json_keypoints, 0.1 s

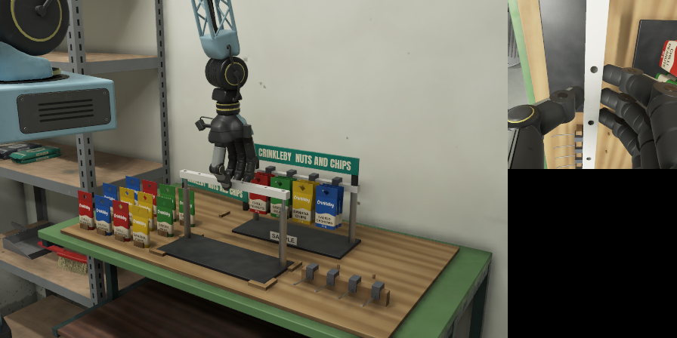R 598 152 220, 5 1 -100, 96 28 5, 14, tips 0 -19 175, 30 17 177, 0 17 178, -30 17 178. Camera -186 -925 614, 60 75 -26, 78 -62 0
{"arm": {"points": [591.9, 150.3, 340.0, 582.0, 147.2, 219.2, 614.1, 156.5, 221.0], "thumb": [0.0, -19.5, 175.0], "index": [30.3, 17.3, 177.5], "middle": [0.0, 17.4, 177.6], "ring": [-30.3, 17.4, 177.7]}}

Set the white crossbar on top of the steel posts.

{"arm": {"points": [591.8, 150.2, 339.6, 588.1, 148.9, 219.2, 607.7, 154.7, 220.3], "thumb": [0.0, -2.9, 168.5], "index": [30.3, 8.4, 174.4], "middle": [0.0, 7.5, 173.7], "ring": [-30.3, 7.8, 174.6]}}
